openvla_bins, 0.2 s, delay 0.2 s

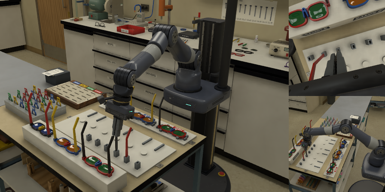R -109 143 1206, -16 96 24, -74 -28 61, 4. Base. Camera 730, 1 -91 -41

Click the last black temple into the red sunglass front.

152 121 136 128 128 128 1 128 128 128
